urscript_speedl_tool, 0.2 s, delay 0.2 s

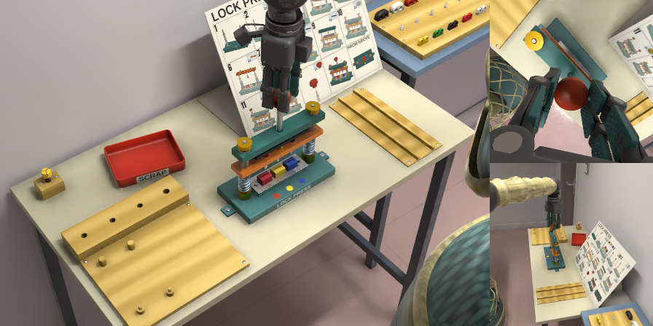R 67 873 1046, 0 100 1, 37 -1 93, 39. Base. Camera 1117, 0 71 70, 100 0 0

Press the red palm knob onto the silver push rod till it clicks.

speedl(in_tool([-0.002, -0.002, 0.037, 0.02, -0.01, 0.00]), a=5)
rq_move(184)
set_base([0.000, 0.000, 0.00])
